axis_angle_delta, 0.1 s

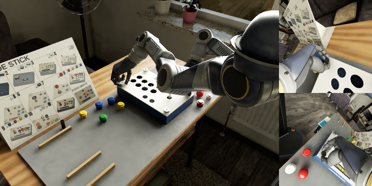R 358 -131 81, 1 0 -100, -17 99 -1, 19, tips 15 29 124, 24 63 126, 6 63 125, -9 40 65, -21 39 59. L 622 33 79, 0 0 -100, -65 -76 0, 20, tips 15 -29 124, 24 -64 125, 6 -63 126, -10 -40 66, -22 -39 60. Base. Camera -35 630 715, 53 -58 -62, -73 -68 2

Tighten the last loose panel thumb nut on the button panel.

right position: -0.1 0.0 0.0; rotation: 0.03 0.02 -1.00 12.0; gripper: 0.0; thumb: 0.3 2.7 -1.0; index: -0.2 -1.5 -0.6; middle: -0.1 -1.2 -0.6; ring: 0.0 0.0 -0.3; little: 0.1 0.0 -0.3
left position: 0.0 -0.2 0.3; rotation: -0.03 0.00 -1.00 11.7; gripper: 0.2; thumb: 0.3 -2.2 -0.7; index: -0.2 0.9 -0.3; middle: 0.0 1.0 -0.5; ring: 0.0 0.0 -0.3; little: 0.1 0.0 -0.3
base: 0.0 0.0 0.0
